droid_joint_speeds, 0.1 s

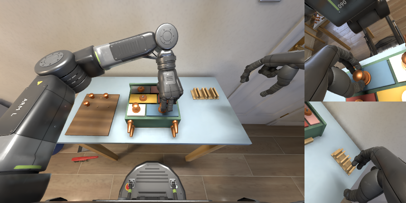R joints 146 88 -106 123 99 -81 19, 381 -345 230, 0 0 -100, 94 33 0, 55, tips 15 12 125, 24 81 125, 6 82 125, -10 40 66, -22 39 59. L joints 100 7 -82 81 130 -99 -88, 366 -46 138, -1 0 -100, 98 21 -1, 22, tips 17 -27 124, 25 -64 126, 6 -63 125, -10 -43 56, -22 -42 51. Torso joints 212. Base. Head 0 46. Camera 132 -2 469, 60 0 -80, 0 -100 0

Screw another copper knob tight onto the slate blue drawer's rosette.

[0.01, -0.01, 0.01, 0.00, 0.01, -0.01, 0.01, 0.43, 0.000, 0.000, 0.000, 0.000, 0.000, 0.000, 0.000, 0.000, 0.000, 0.000, 0.000, 0.000, 0.000, 0.000, 0.000, 0.03, 0.31, -0.03, 0.33, 0.01, 0.60, 0.75, 0.74, -0.001, 0.013, 0.001, 0.003, -0.011, 0.001, 0.000, 0.000, 0.000, 0.000, 0.000, 0.000, 0.000, 0.000, 0.000, -0.003, 0.000, 0.000, 0.00, 0.00, 0.00]
